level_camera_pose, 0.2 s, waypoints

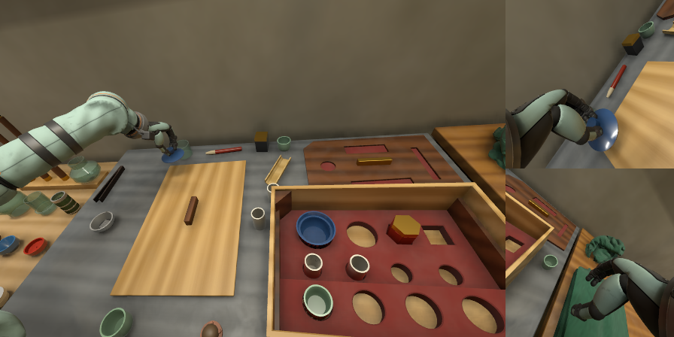R 483 292 95, 1 100 0, 41 0 91, 46, tips 13 10 104, 18 69 105, 3 69 105. L -292 356 488, 0 100 0, -28 0 -96, 13, tips 13 -27 104, 17 -52 105, 4 -53 105. Base. Head 25 28. Camera 464, -9 69 72, 99 13 0
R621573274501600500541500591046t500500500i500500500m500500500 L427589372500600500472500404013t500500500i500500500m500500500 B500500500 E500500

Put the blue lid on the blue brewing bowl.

L439587364501600499465500406000t501489497i500508498m501504499
